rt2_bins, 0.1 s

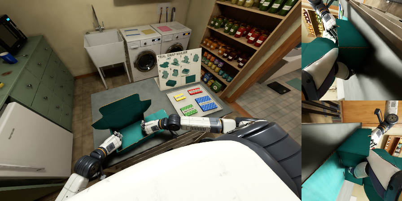R 391 -106 29, 73 19 -66, -27 96 -2, 0, tips 16 41 123, 21 57 126, 2 51 126, -13 48 121, -28 50 109. L 379 103 26, 66 3 -75, -9 99 -5, 8, tips 9 -34 124, 21 -56 124, 4 -58 124, -12 -57 121, -28 -58 109. Base. Head -23 53. Camera 114 -29 683, 56 -23 -79, -39 -92 0

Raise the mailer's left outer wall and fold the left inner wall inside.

0 128 128 128 128 128 128 246 129 126 128 128 130 128 127 130 128 128 129 128 127 130 128 128 128 128 128 128 128 216 128 129 128 128 126 128 128 126 128 128 126 128 128 126 128 128 128 128 128 128
